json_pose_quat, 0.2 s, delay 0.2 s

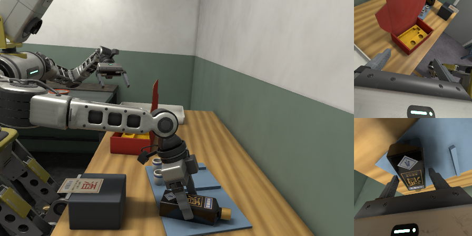R 605 -486 43, 36 -14 -92, 34 94 -1, 79. L 390 191 203, 32 -72 -62, -91 -41 0, 110. Base. Camera 457 -990 411, 19 94 -29, 98 -17 7
{"right": {"position": [0.605, -0.486, 0.043], "rotation": [0.193, 0.168, 0.966, -0.038], "gripper": 0.079}, "left": {"position": [0.390, 0.191, 0.203], "rotation": [0.238, 0.755, -0.491, 0.365], "gripper": 0.110}, "base": [0.000, 0.000, 0.000]}

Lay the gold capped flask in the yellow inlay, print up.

{"right": {"position": [0.605, -0.486, 0.044], "gripper": 0.040}}
